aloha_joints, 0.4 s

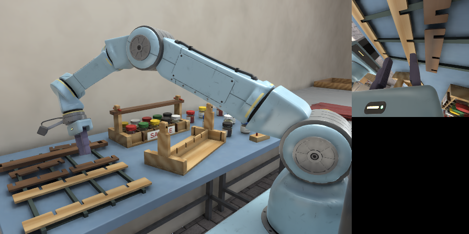R joints -16 60 6 58 -27 99 80, 626 222 83, -38 1 -93, 93 -2 -38, 40. Torso joints 519. Base. Camera -94 486 383, 72 -64 -26, -67 -75 0
[-0.286, 1.051, 0.105, 1.012, -0.476, 1.728, 1.401, 0.56, 0.519, 0.000, 0.000, 0.000]

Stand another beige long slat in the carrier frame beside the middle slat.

[-0.337, 1.177, 0.096, 0.836, -0.492, 1.832, 1.410, 0.56, 0.519, 0.000, 0.000, 0.000]
